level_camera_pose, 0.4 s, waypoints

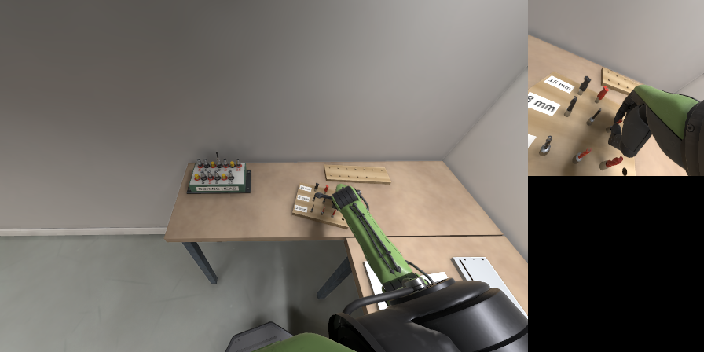R 296 712 479, 4 100 7, 47 -8 88, 0, tips 18 36 106, 19 53 108, 7 44 73, -10 40 65. Base. Head -17 49. Camera 755, 0 75 66, 100 0 0
R574678370504600507547492588000t500500500i500500500m500500500r500500500 B500500500 E500500

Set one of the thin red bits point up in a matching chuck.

R574670370504600507553492585001t500503498i500497498m500500496r500501496 E501500
